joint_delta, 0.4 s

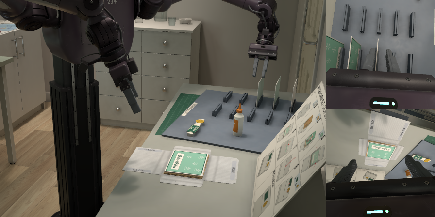R joints 126 45 -122 122 -50 11 109, 457 -88 204, 20 33 -92, -86 51 0, 110. L joints 44 106 -66 77 -65 49 -169, 328 589 139, 29 -48 -82, -86 -52 0, 24. Torso joints 734. Base. Camera 1375 -699 600, -74 57 -36, 61 79 2

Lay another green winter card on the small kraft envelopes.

R501501500501500500500500 L415480531475564517522500 B500500500
